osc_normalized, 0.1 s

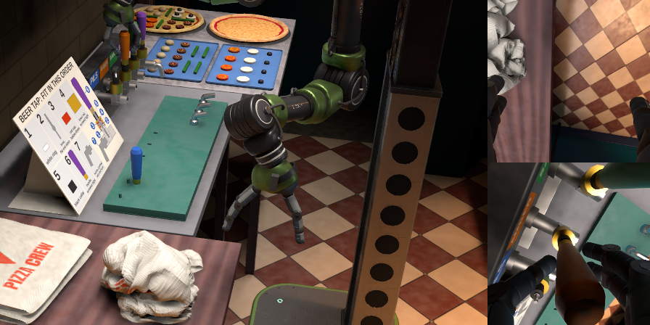R 699 -266 203, -10 -8 -99, -82 -56 13, 26, tips 0 -21 145, 12 22 146, -12 23 146. L 183 516 167, 10 17 -98, -100 -1 -10, 126, tips 0 75 145, 12 -74 147, -12 -74 147. Base. Camera 107 1697 994, 9 -86 -50, -99 -14 6

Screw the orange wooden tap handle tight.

[-0.002, 0.003, -0.002, -0.014, 0.010, 0.318, 0.55, 0.000, 0.000, 0.000, 0.000, 0.000, 0.000, 0.000, 0.000, 0.000, 0.000, 0.000, 0.000, 0.000, 0.000, 0.000, -1.00, 0.000, 0.000, 0.000, 0.000, 0.000, 0.000, 0.000, 0.000, 0.000, 0.000, 0.000, 0.000]
